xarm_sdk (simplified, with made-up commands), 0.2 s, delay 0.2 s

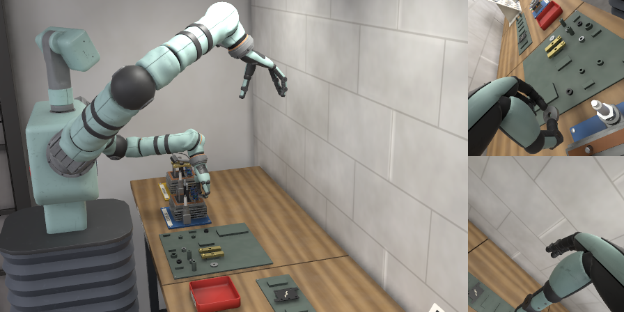R 484 -283 1465, 0 0 -100, 100 0 0, 81, tips 13 -10 103, 18 89 104, 3 90 105. L 424 275 988, 0 9 -100, -27 96 9, 10, tips 15 -23 91, 15 -54 92, 5 -37 53. Base. Camera 85 -1640 1756, 22 93 -30, 97 -24 -3
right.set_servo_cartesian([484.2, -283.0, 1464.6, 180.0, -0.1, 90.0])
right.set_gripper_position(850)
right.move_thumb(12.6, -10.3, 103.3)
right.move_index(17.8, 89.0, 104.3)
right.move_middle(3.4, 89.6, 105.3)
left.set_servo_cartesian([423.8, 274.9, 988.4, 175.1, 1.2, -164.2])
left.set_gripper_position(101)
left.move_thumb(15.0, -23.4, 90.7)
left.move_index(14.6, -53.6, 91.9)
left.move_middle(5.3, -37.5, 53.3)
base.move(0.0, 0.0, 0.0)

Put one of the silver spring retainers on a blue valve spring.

right.set_servo_cartesian([484.3, -282.6, 1464.6, 180.0, -0.1, 90.0])
left.set_servo_cartesian([414.2, 368.6, 1003.4, 173.7, 1.7, -159.9])
left.set_gripper_position(0)
left.move_thumb(14.9, -30.1, 87.7)
left.move_index(15.7, -47.3, 89.4)
left.move_middle(5.3, -37.5, 53.2)
